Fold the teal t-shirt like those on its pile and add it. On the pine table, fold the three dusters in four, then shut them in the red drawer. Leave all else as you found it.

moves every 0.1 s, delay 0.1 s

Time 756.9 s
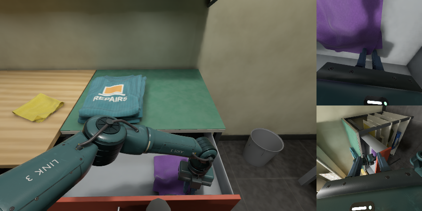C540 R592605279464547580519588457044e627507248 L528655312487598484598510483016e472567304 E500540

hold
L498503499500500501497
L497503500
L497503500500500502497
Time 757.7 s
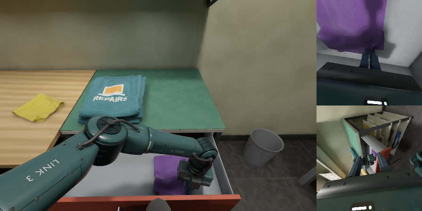C540 R592605279464547580519588457044e627507248 L527655312484597484598513483006e472566304 E500540

L498503500499500501500
hold
L498503499500500501500
hold
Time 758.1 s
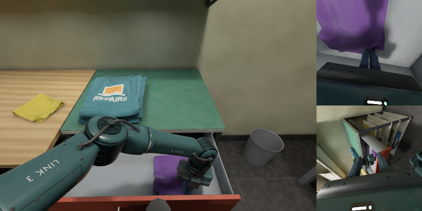C540 R592605279464547580519588457044e627507248 L526655312483597484597514483006e472566304 E500540

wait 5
L499502500
L498501500
L498499500
L498497500
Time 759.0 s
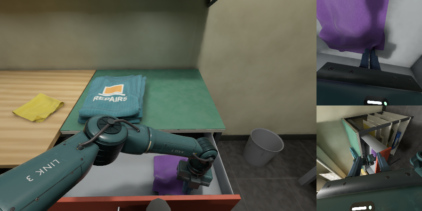C540 R592605279464547580519588457044e627507248 L526655312482597484597515483005e472566304 E500540

L499495500500499498495
L499492501501499496500
L497491502501499494500
L496490502501499492500
